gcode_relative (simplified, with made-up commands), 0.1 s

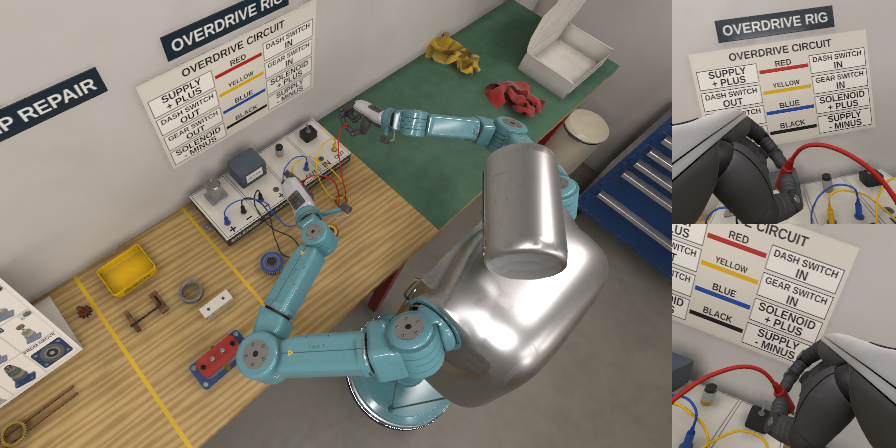R 625 -137 213, 42 40 -81, 90 -10 42, 1, tips 18 35 106, 20 57 108, 7 45 62. L 543 105 234, 49 -54 -68, -87 -20 -46, 2, tips 17 -34 106, 18 -58 108, 7 -45 63. Base. Camera 75 499 1141, 30 -37 -88, -68 -73 8

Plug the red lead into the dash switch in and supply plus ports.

T1 G91 G1 X5.2 Y4.4 Z-4.3 A2.3 B-0.1 C-3.5 S0.0
T2 G91 G1 X2.2 Y2.8 Z-4.5 A-1.8 B0.1 C2.4 S0.0
